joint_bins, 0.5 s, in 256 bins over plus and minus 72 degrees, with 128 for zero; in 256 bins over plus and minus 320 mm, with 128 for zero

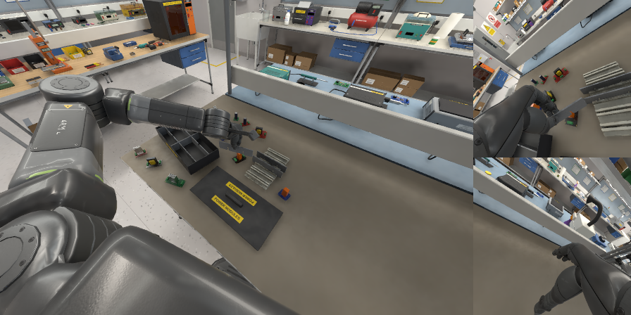R joints 137 84 -107 121 -104 95 -120, 381 -417 1174, 0 0 -100, 88 -48 0, 96, tips 15 -12 123, 21 106 124, 4 106 125, -13 107 122, -28 104 102. L joints 98 54 -111 119 45 -66 83, 478 217 962, 5 2 -100, -100 -7 -5, 0, tips 15 -41 124, 23 -54 125, 6 -55 125, -10 -42 57, -22 -41 52. Torso joints 333. Base. Head 23 49. Camera 70 31 1421, 59 26 -76, 40 -92 -1

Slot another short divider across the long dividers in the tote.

128 128 128 128 128 128 128 255 128 128 128 128 128 128 128 128 128 128 128 128 128 128 128 130 145 127 110 131 123 130 1 128 128 128 128 128 128 128 128 128 128 128 128 128 128 128 128 128 128 128 128 128
